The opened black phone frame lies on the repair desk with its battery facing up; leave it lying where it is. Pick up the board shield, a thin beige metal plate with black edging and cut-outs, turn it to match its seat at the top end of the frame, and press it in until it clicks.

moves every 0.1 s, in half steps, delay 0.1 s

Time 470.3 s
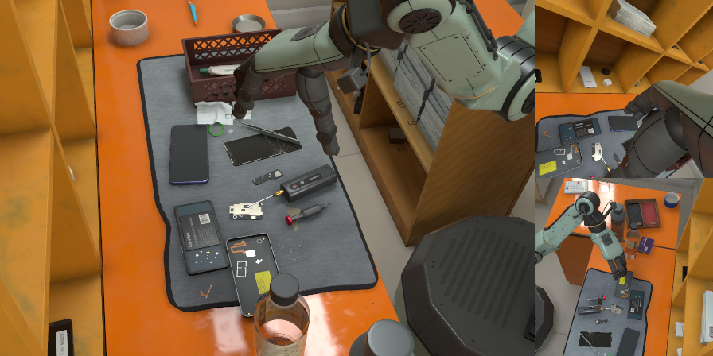C547 R509630397500600500415500553115t519487648i527625649m505626650r484626645e591628422

hold
Rm500498500
Ri497500500m500477498r500488501
Ri495500500m501448482r500451492
Ri493500499m502435455r502429465
Rm502452449r503439437
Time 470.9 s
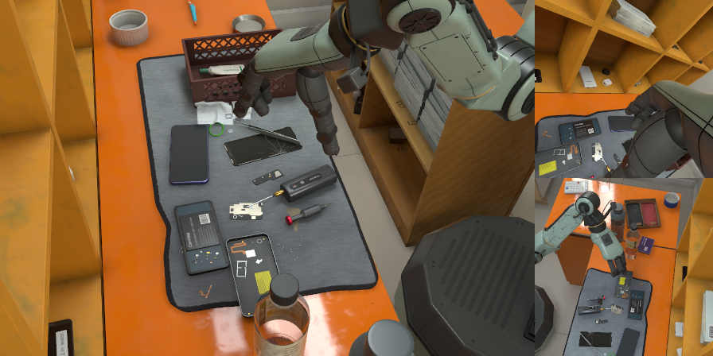C547 R509630397500600500415500553093t519487648i523624649m506574632r483578637e591628422

R500500500m502478463r503470444
Rm501495485r501494468
Rm501498492
Ri499500500m500500494
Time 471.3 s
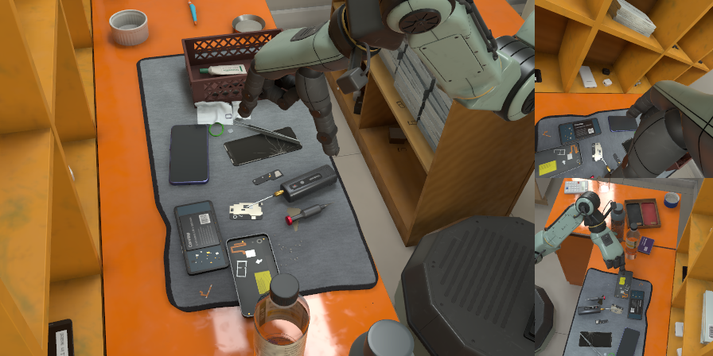C547 R509630397500600500415500553081t520487647i520621650m508553594r486548581e591628422

R498500505502494499500t500503501i500497500
R493504510502484499500t500507501i500494500
R489508516504474498500t500510501i500491500
R486508522507464497500t500511501i500491500
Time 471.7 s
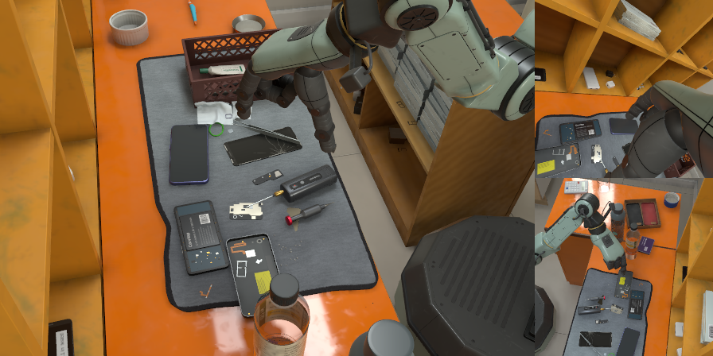C547 R508631399500600502410499544071t520494649i520614650m508553590r486548580e591630425

R483510525507456497500t500511500i500490500
R480514529507450497500t500511500i500489498
R482518528510446498500t500510500i500489492
R483520527511446500500t500508497i501489486
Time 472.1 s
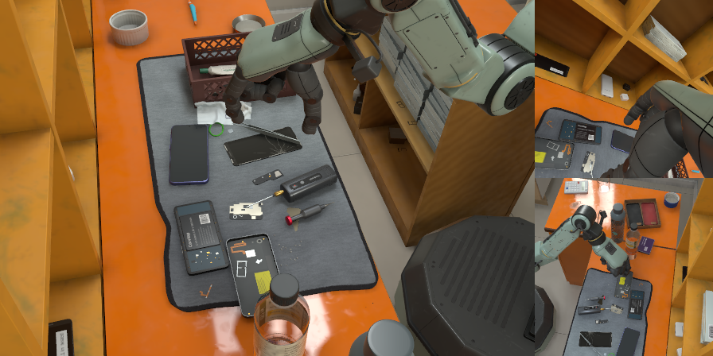C547 R504633404501600508401500513053t520506649i520602649m508553590r486548580e590633430

R484524524510446502500t500509491i502491483
R487526521510444502500t501510485i502491488
R490532517510444502500t502510483i501497494
R490534517508446503500t501505490i501497499
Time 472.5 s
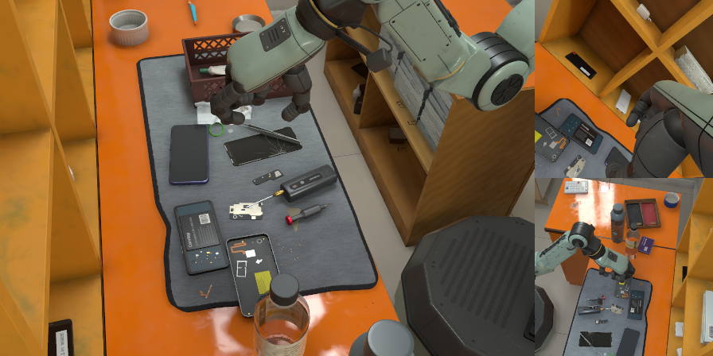C547 R501639409495598517404500471033t521518638i522588631m508553590r486548580e590638439

R492538517507446506500t501505494i500499500
R493538514507446506500t500504498
R495540513507446506500
R496538515508446508500t499499501i500498499
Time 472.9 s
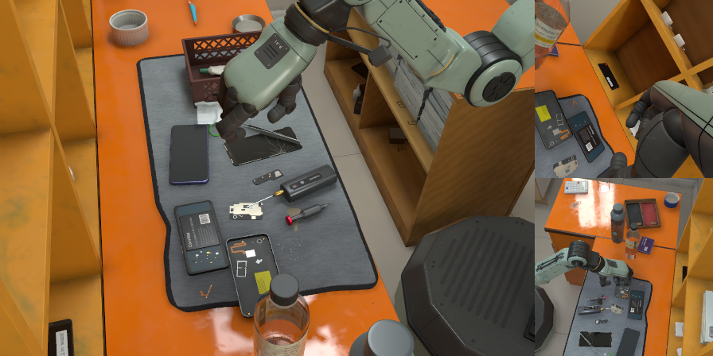C547 R499648413482597519428500431026t522525629i522587631m508553590r486548580e592643448

R496540515506444508500t500503501i501494498m500500497r500500497
R496540515504444509500t500500499i500500499m500499500r500500499
R496540515504446509500t501501499i500502501m500500501
R494540516504448509500r500500501
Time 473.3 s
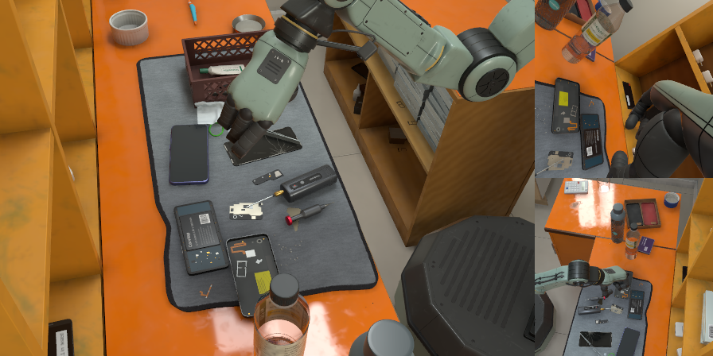C547 R497657416468594513463500407024t522526629i522585630m508552589r486548579e593646455

R494536516501452508500r500500501
R495530513501456506500
R496522511501466506500
R497516508500476504500
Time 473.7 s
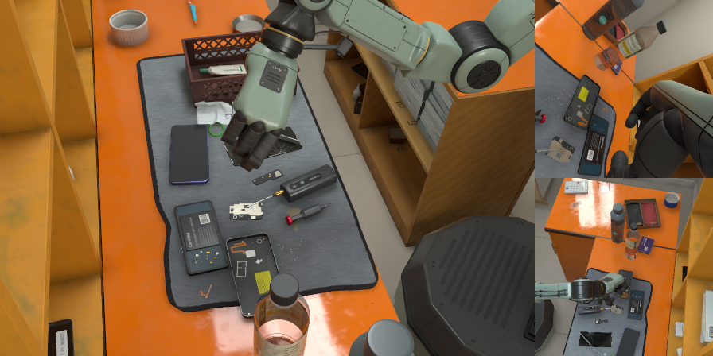C547 R495663418460592502495500400025t522526629i522587631m508553590r486548580e591646460

R500510504499486503500
R501504502
hold
hold
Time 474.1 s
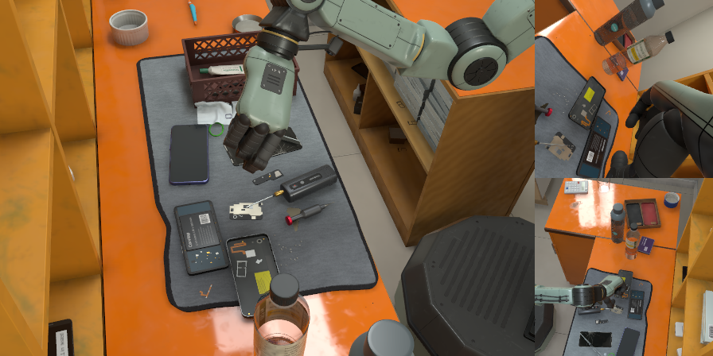C547 R495665419459591499501500400025t522526629i522587631m508553590r486548580e591645461

hold
R500504500
R500516500e498516501
R500534500e497532499
R500546500e500542500
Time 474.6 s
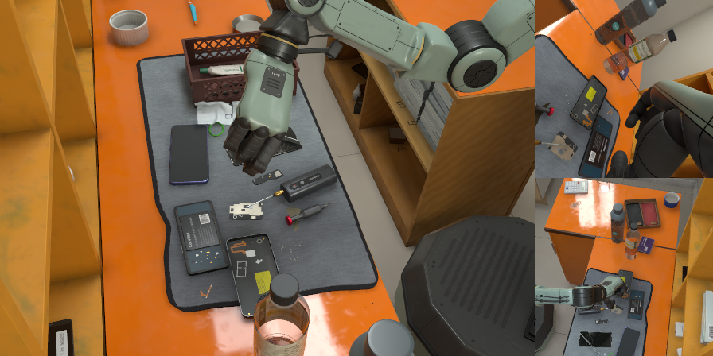C547 R495669419459591499501500400025t522526629i522587631m508553590r486548580e591649461

R498550501e503542501
R500544500e500540500
R500540500e500540500
R500538500e498540501
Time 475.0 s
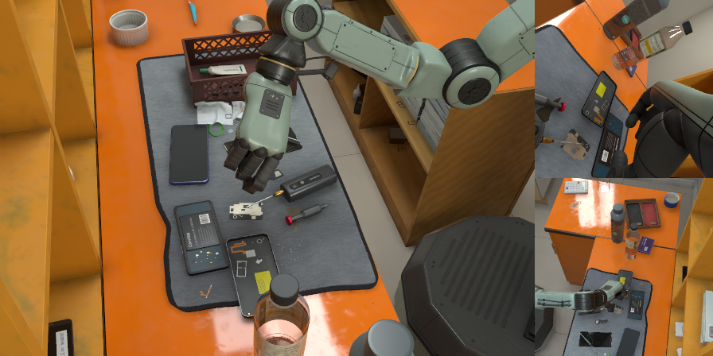C547 R495679419459591499501500400025t522526629i522587631m508553590r486548580e592658461

R500538500e498540501
R500536500e498540501
R500528500e496538500
R501514502e496522500
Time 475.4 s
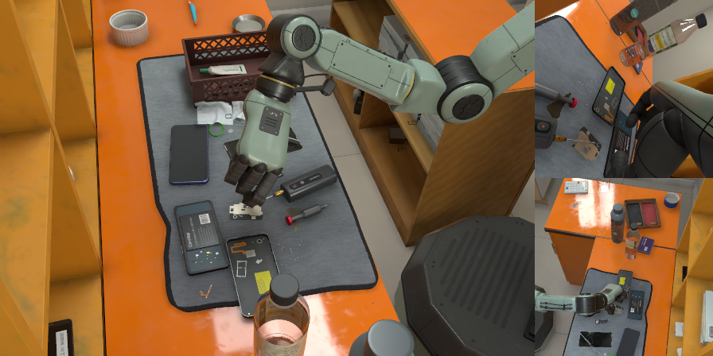C547 R495687419459591499501500400025t522526629i522587631m508553590r486548580e591667461

hold
hold
R502502499
hold
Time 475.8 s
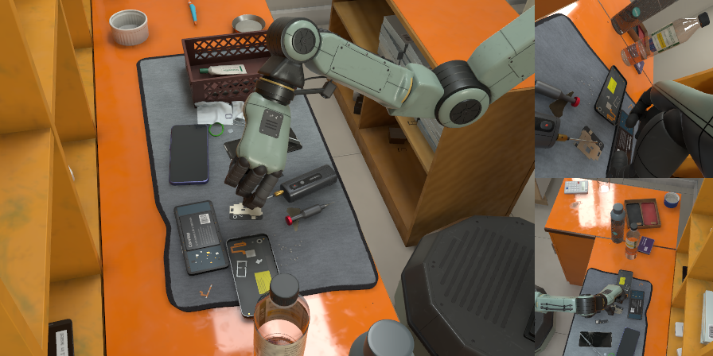C547 R495687419459591499501500400025t522526629i522587631m508553590r486548580e591668461

R500502500
R498514501
R498532501
R497548503
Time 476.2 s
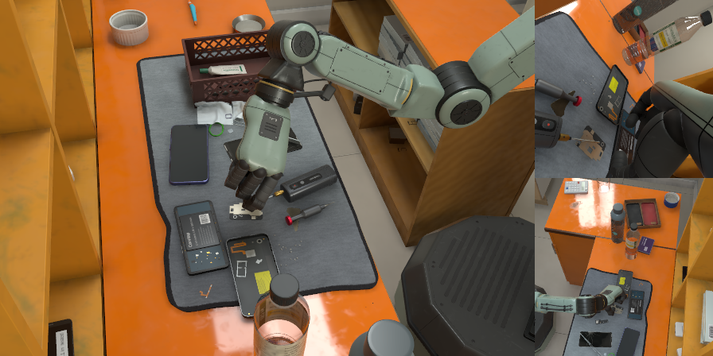C547 R495689419459591499501500400025t522526629i522587631m508553590r486548580e591668461

R495556504
R497552503
R500542500
R500532500
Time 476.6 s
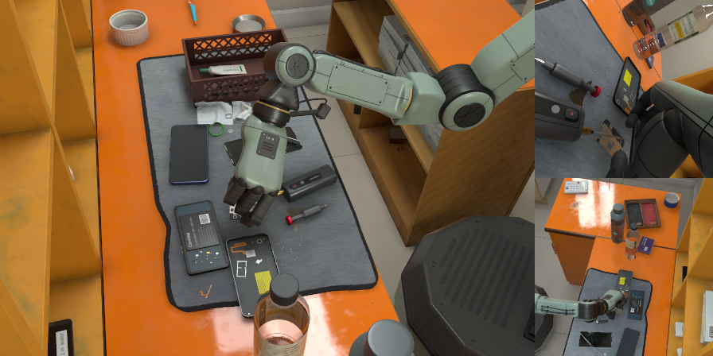C547 R494702419459591499501500400025t522526629i522587631m508553590r486548580e594671462

R500524500
R501514502
hold
R500506500
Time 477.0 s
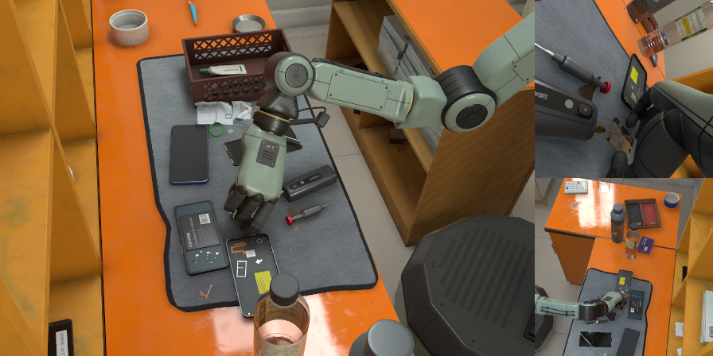C547 R494704420459591499501500400025t522526629i522587630m508553590r486548580e595671462

hold
hold
Rt500502500i500498500
Rt500505500i500495500
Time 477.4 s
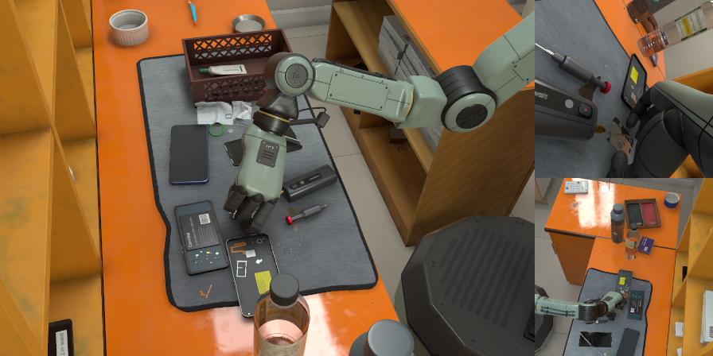C547 R494704419459591499501500400025t522526629i522587630m508553590r486548580e595671462

hold
Ri500495500
Ri500495501
Rt500502500
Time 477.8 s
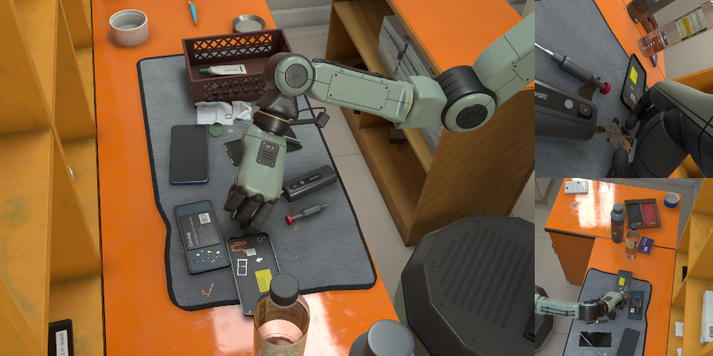C547 R494704419459591499501500400019t522530629i523582630m508553590r486548580e595671462

Rt500503499i500495500
Rt500501500i500498500
Rt501501499i501497499m500500499
Rt501504498i501495498m500500496r500500497
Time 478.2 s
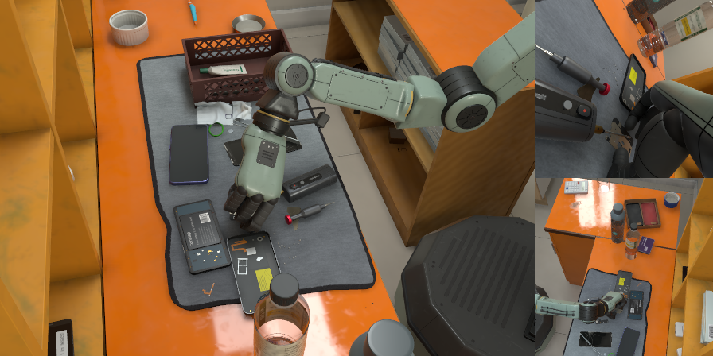C547 R494704419459591499501499400017t522530629i523581631m508553590r486548580e595671462

Rt501506498i501493498r500500496
Rm500500496
Rm500500496r500500497
Rm500500496r500500497
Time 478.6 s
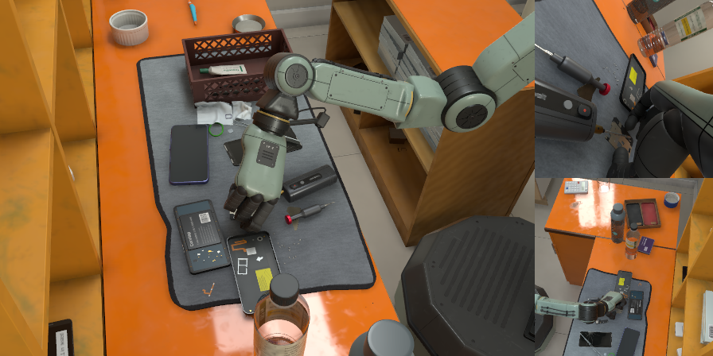C547 R494704419459591499501499400017t522531629i523581630m508553585r486548576e595671462

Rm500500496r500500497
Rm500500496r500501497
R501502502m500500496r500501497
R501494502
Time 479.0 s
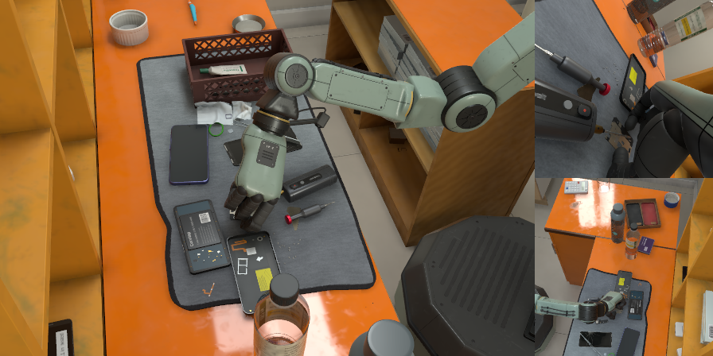C547 R494704419459591499501500400017t522531629i523581631m508553579r486549572e595671462

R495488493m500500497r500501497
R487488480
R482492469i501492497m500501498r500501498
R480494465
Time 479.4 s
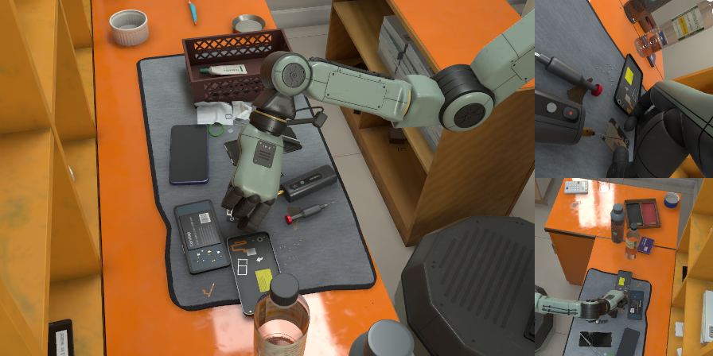C547 R492702416459591499501500400010t523535628i524575629m508553577r486550569e592669460

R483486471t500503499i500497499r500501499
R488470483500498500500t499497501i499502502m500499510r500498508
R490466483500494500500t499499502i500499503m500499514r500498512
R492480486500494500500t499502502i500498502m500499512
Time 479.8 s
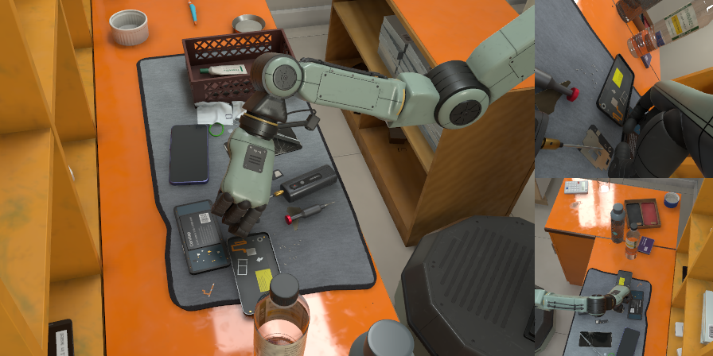C547 R489697410459591499503500400009t522535628i524574630m508552584r486549575e588664457

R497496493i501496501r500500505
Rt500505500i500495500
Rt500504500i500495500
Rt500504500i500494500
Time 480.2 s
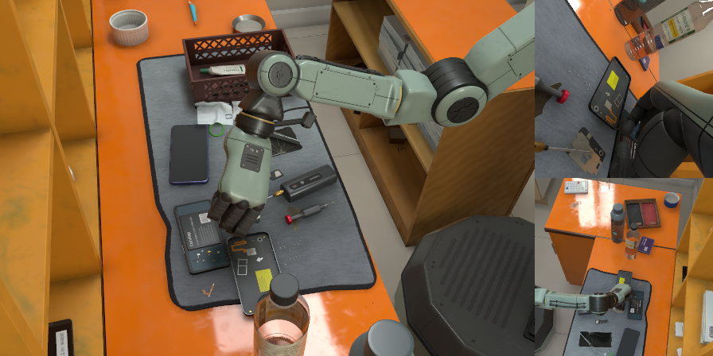C547 R488697409460591498504500400001t522540629i524569631m508552590r486549580e587663457

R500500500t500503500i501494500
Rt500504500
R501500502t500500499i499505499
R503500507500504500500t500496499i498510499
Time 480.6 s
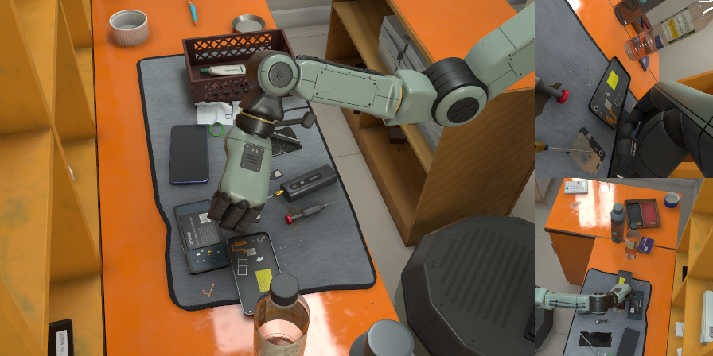C547 R488697409460591498504500400000t522544629i525564631m508552590r486549580e587663457

R506500515500508500500t500491500i498513500
R507502516500510500500t500489501i498512500
R507500516500510500500t500489501i498512500
R507502516500510500500t500490502i499510500
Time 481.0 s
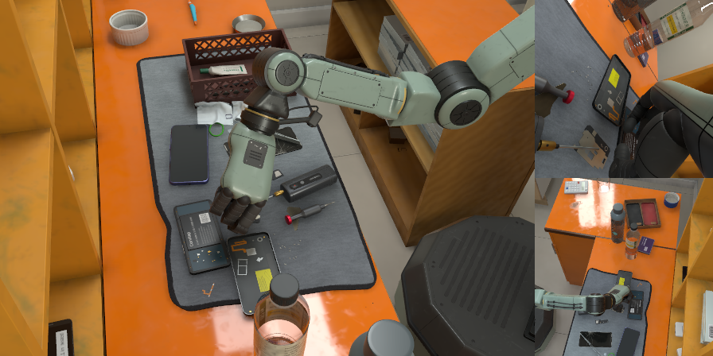C547 R490697413460591501497500400015t522533629i523580631m508552590r486549580e590666458

R507502516500510500500t500493501
R507502516500510500500t500497499
R507500516500508500500
R507500516500508500500
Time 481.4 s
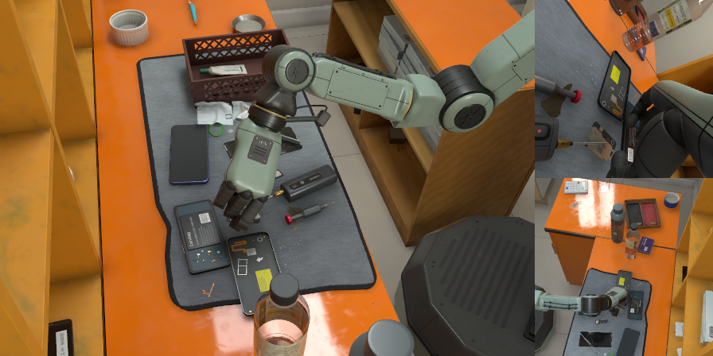C547 R491697416460591504491500400024t522526629i522586631m508552590r486549580e592669459

R506502515500508500500
hold
hold
hold
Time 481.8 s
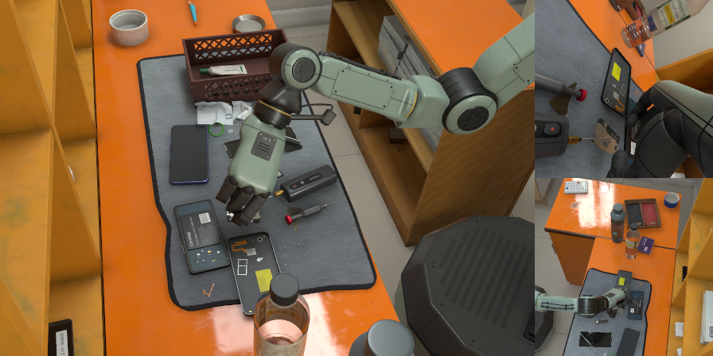C547 R492697419460591505487500401024t522527629i522586631m508552590r486549580e595671460

R498510501
R498520501500502500500
R501526502
R500524500
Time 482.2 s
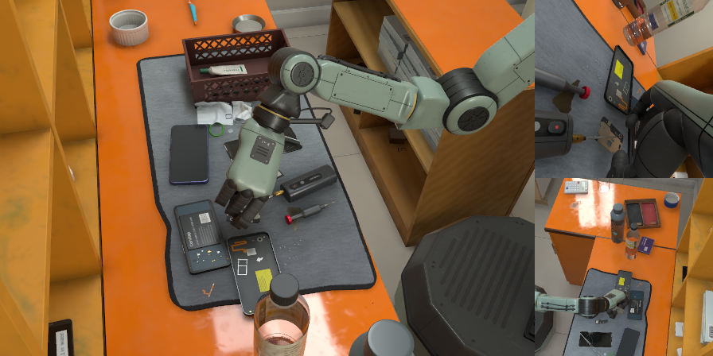C547 R492701419460591506486500401024t522527629i522586631m508552590r486549580e595671460

R500522500
R501516502
R501508502
hold
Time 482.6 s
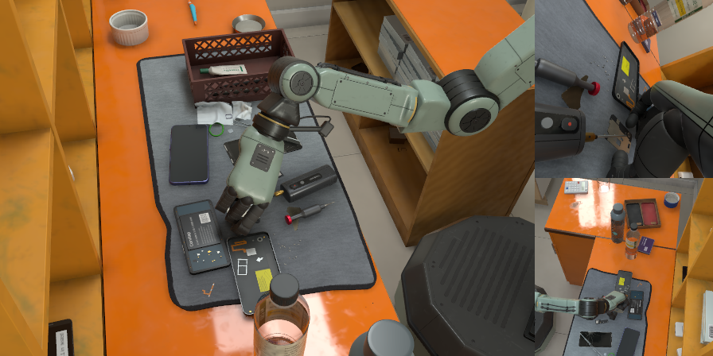C547 R492704419460591505486500401024t522527629i522586631m508552590r486549580e596672460

hold
R500504500t500503500i500496500
R500504500498500501500t500505500i500495500
Ri501495500
Ri501495500
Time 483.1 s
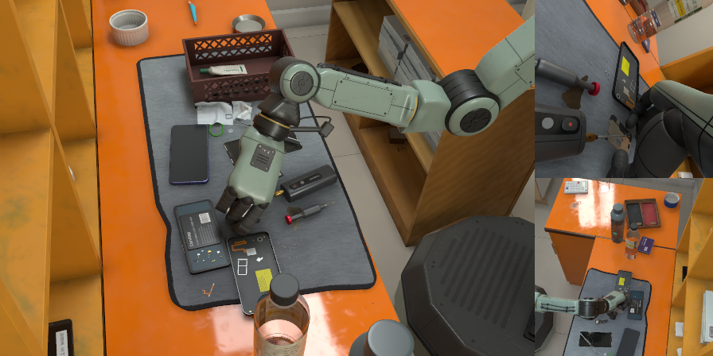C547 R492704419459591504486498401020t522530629i523584631m508552590r486549580e597672461

Ri501495500
Rt500502500i500495500
Rt500499500i500499500
Rt501502499i501496499m500500498r500500499
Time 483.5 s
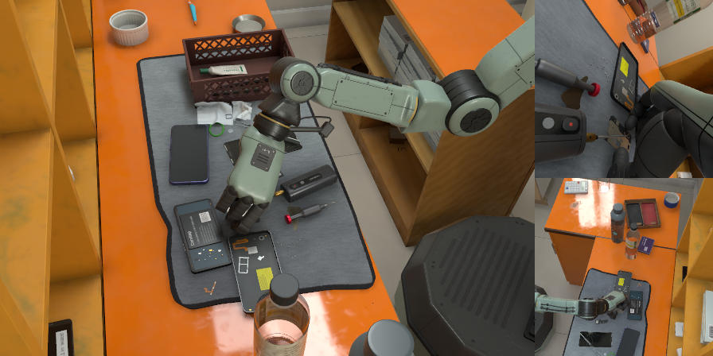C547 R492704419459591504486498401017t522531629i523581631m508552590r486549580e597672461

Rt501505498i501494497m500499496r500500496
Rt501506498i501493497
R501502502m500500496r500500496
R501496502i501493498m500500496r500500497
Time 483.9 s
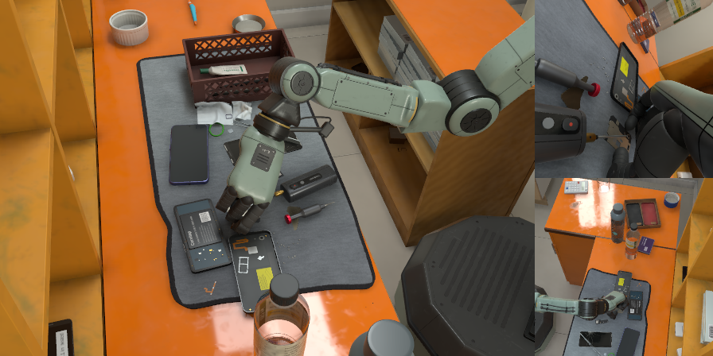C547 R492704419459591504486498401017t522531629i523581630m508551586r486549576e597672461

R501490502m500500496r500500497
R500486500m500500496r500501497
R500488500m500500496r500501497
R500494500
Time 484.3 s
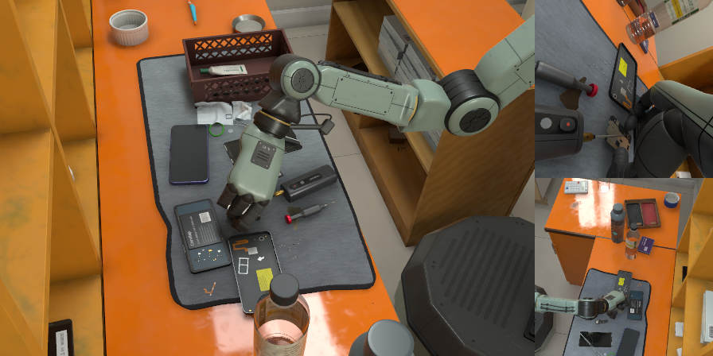C547 R492702419459591505486499401017t522531629i523581631m508552581r486549572e596672461

Rm500500497r500501497
hold
Rm500501498r500501497
R500498500
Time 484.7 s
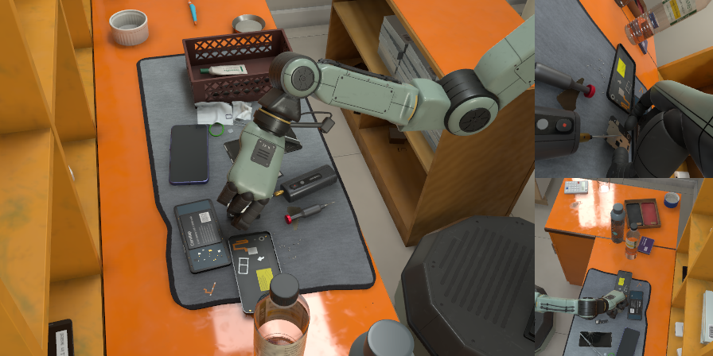C547 R492702419459591505486499401017t522531629i523581631m508552578r486550570e596672461

R493498494
R485500485m500501499r500501499
R478500479
R474498476
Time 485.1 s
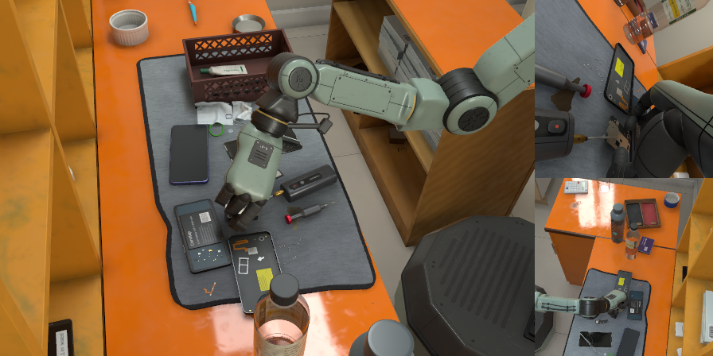C547 R490702417460591505486499401017t522531629i523581631m508553577r486551568e595671460

R476494476500498500500
R479488472498494501500
R484482468498488501500
R485476465501484502500
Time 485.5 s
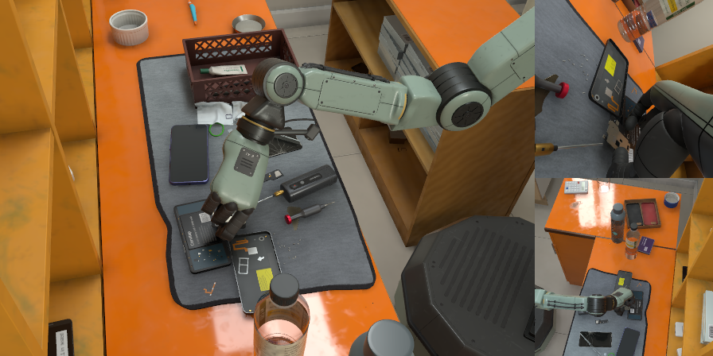C547 R484700411460591503489498401018t522531629i523581631m508554576r486552567e588664456

R484480459501478502500
R482490453501472502500
R481498452501472502500
R482502455500474500500
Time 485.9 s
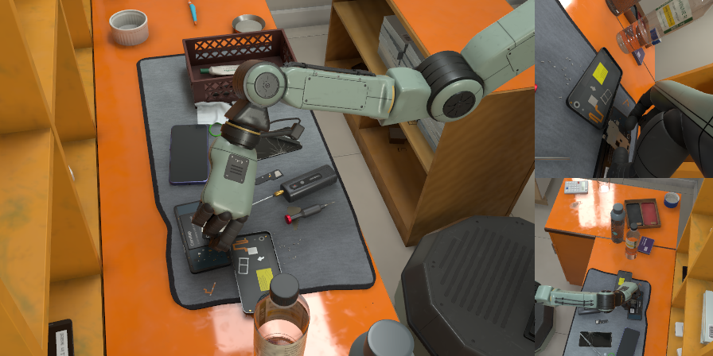C547 R480697401458591497507500400018t522531629i523581631m508554576r486552567e579652452

R486506463500478500500
R490506472500484500500
R495506483498490501500
hold
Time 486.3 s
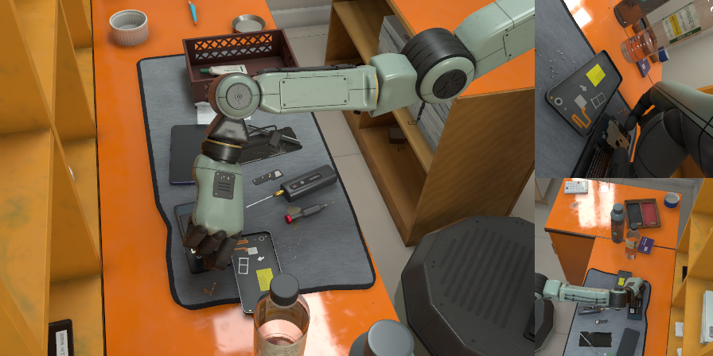C547 R478698393460591491522500402018t522531629i523581631m508554576r486552567e572640449

hold
hold
hold
R500508500501500502500
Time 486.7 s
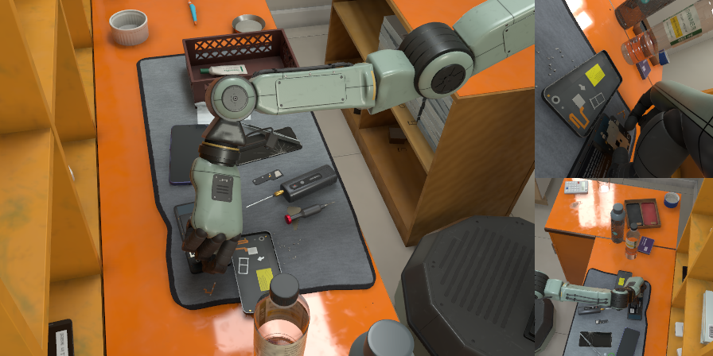C547 R478699393459591490523499403018t522531629i523581631m508554576r486552567e572640449

R500514500
R502516499
R500510500
R500506500
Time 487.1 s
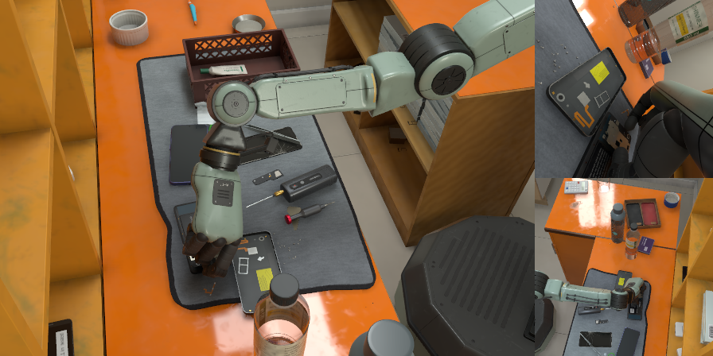C547 R478702393459591490523500403018t523531629i523581631m508554576r486552567e573641449

R500502500
hold
hold
Rt500503499i501496499
Rt500500499i500499500
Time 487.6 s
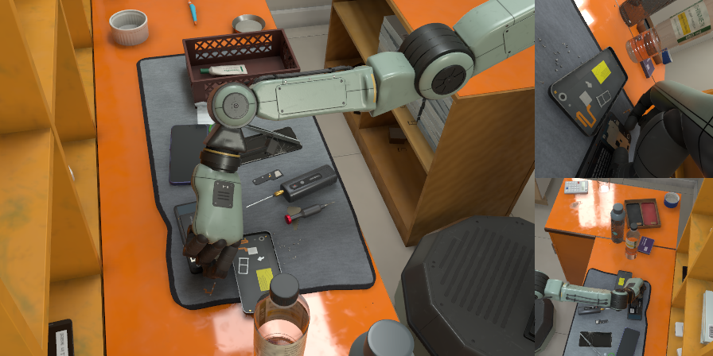C547 R478702393459591490523500403018t522531629i523581631m508554576r486552567e572641449

Rt500499500i500501500
hold
Rt500498501i500502500
Rt500498500i500502500
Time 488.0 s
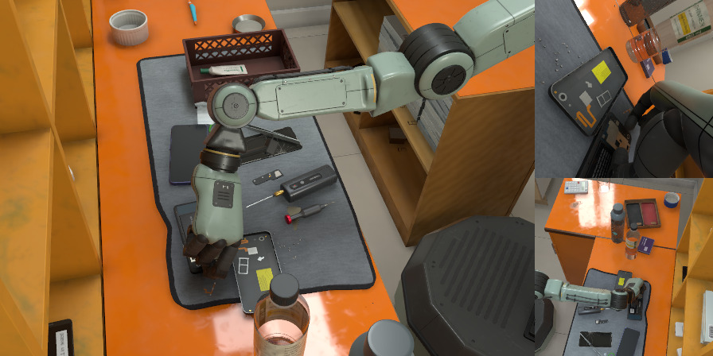C547 R478702393459591490523500403019t522530629i523582631m508554576r486552567e572641449

Rt500494501i499505500
hold
Rt500496500
hold
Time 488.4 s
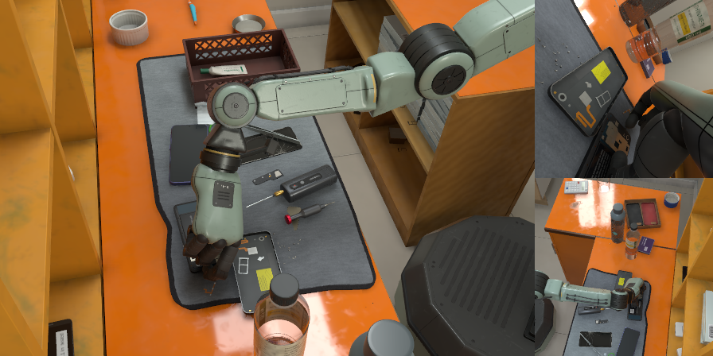C547 R478702393459591490523500403026t522525629i522587631m508554576r486552567e572641449

R500496500
R502486499
R505484491t500501500m500499504r500499503
R511492475t500502500m500499508r500497507
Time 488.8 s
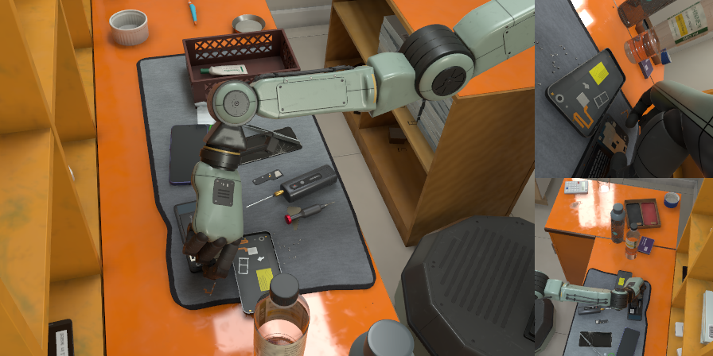C547 R478700392459591490523500403027t522524629i522587631m508554576r486552567e573641449

R512500468i500500499m500498509r500497509
R512502473m500500507r500498508
R508500483m500500506r500499506
R504500494
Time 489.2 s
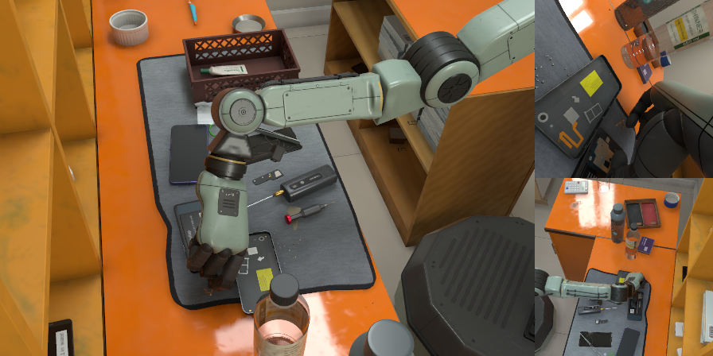C547 R480700386459591490523500403025t522526629i522587630m508552587r486548578e575643445

Rr500500502
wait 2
R501506502
R499510503
R499512503m500500501
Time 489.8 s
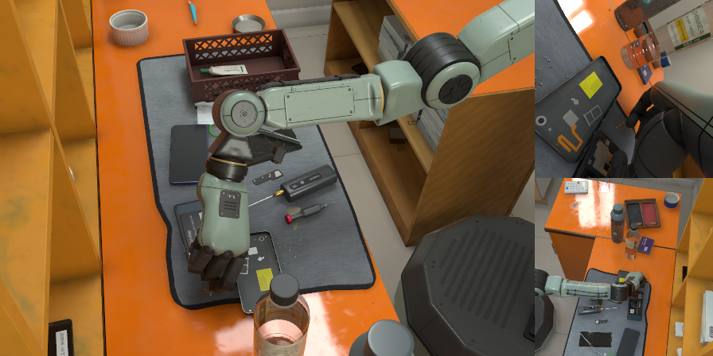C547 R480701386459591490523500403025t522526629i522587630m508552589r486548580e575643445

R498508501
R500508500
R500508500
hold
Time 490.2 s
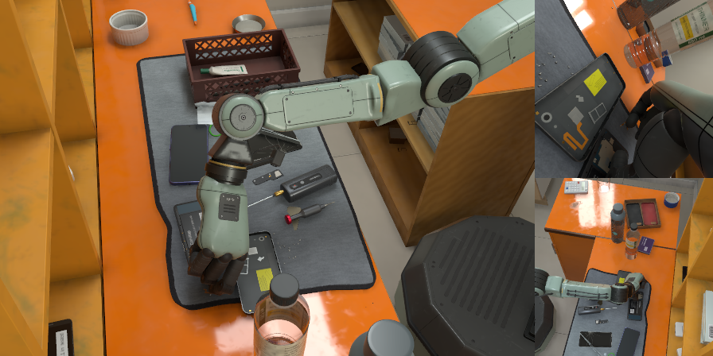C547 R480702387459590490523500403024t522526628i522587630m508552590r486548580e574642445

hold
R502482499
R502458499
R500432500
